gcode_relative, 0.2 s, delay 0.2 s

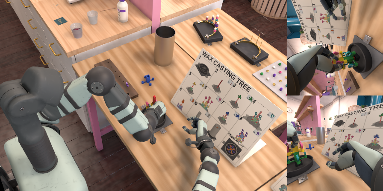R 618 19 76, -16 84 -52, 86 37 34, 16, tips 13 19 104, 13 59 105, 6 37 62, -9 34 55. L 521 133 105, 7 68 -73, -99 -3 -12, 7, tips 13 -26 105, 13 -54 105, 5 -38 60, -9 -33 55. Base. Camera 65 -477 1093, 36 54 -76, 84 -54 1

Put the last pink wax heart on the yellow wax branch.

T1 G91 G1 X0.0 Y0.0 Z0.0 A0.0 B0.0 C0.0 S15.7
T2 G91 G1 X-0.3 Y0.1 Z8.2 A0.0 B0.0 C0.0 S6.8
T2 M100 (middle) 0.0 0.7 0.9
